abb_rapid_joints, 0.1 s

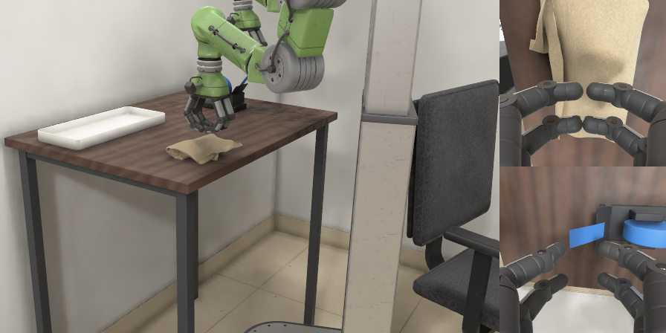R joints 47 -36 88 53 55 -146 28, 292 -454 160, -13 4 -99, 94 -30 -14, 32, tips 18 -24 147, 18 24 146, -18 23 146, -18 -24 146. L joints -43 -20 25 100 130 134 -27, 298 -8 49, 0 0 -100, 93 -36 0, 2, tips 18 10 130, 18 -8 129, -18 -8 129, -18 8 129. Torso joints 840. Base. Camera -56 1344 441, 17 -93 -32, -98 -19 3
T_ROB_R: MoveAbsJ [47.4,-35.8,87.7,53.4,54.6,-146.4,27.6], vmax, fine, tool0;
T_ROB_R: g_MoveTo 31.9;
T_ROB_R: Set_thumb [18.3,-24.0,146.5];
T_ROB_R: Set_index [18.4,23.9,146.2];
T_ROB_R: Set_middle [-18.4,23.4,146.4];
T_ROB_R: Set_ring [-18.4,-24.2,146.3];
T_ROB_L: MoveAbsJ [-43.5,-19.9,25.4,99.9,130.4,133.7,-26.8], vmax, fine, tool0;
T_ROB_L: g_MoveTo 2.2;
T_ROB_L: Set_thumb [18.4,10.4,129.6];
T_ROB_L: Set_index [18.4,-7.9,128.9];
T_ROB_L: Set_middle [-18.4,-7.5,129.4];
T_ROB_L: Set_ring [-18.4,8.0,129.2];
Set_torso [839.6];
Set_base [0.0,0.0,0.0];

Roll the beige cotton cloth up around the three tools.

T_ROB_R: g_MoveTo 32.0;
T_ROB_R: Set_thumb [18.3,-23.7,146.4];
T_ROB_R: Set_index [18.4,24.0,146.1];
T_ROB_R: Set_middle [-18.4,23.5,146.3];
T_ROB_R: Set_ring [-18.4,-24.2,146.2];
T_ROB_L: MoveAbsJ [-43.4,-18.9,23.0,99.0,133.0,129.7,-24.3], vmax, fine, tool0;
T_ROB_L: g_MoveTo 4.2;
T_ROB_L: Set_thumb [18.4,9.7,130.9];
T_ROB_L: Set_index [18.4,-10.8,130.0];
T_ROB_L: Set_middle [-18.4,-9.9,130.7];
T_ROB_L: Set_ring [-18.4,10.8,130.2];
Set_base [-0.1,0.2,0.0];
